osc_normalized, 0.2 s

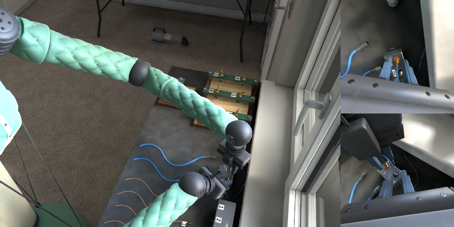R 869 232 902, 48 64 -60, 80 -60 0, 22. L 877 289 896, 0 0 -100, 87 -50 0, 26. Camera 857 -420 1931, -20 65 -73, 96 29 0

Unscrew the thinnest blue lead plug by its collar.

[0.004, 0.000, 0.001, 0.000, 0.000, 0.000, 0.67, -0.001, 0.005, -0.002, 0.000, 0.000, 0.000, 0.53]
